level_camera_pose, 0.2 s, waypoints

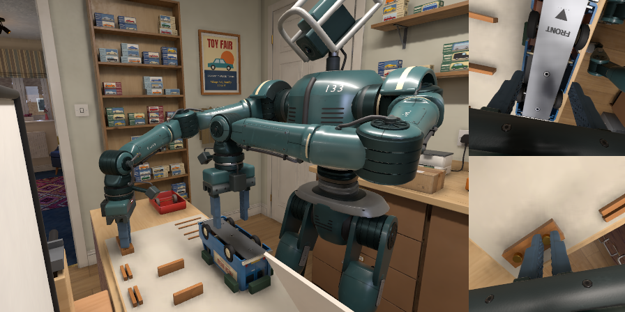R -289 352 624, 0 100 0, 18 0 -98, 11. L -14 266 564, 1 100 -2, 84 0 54, 62. Base. Camera 390, 0 21 98, 100 2 0
R428588406500600500518500402011 L497567391501600498584500554062 B500500500

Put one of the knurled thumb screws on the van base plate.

R428586406500600500518500402000 L498564388499600501584500554098
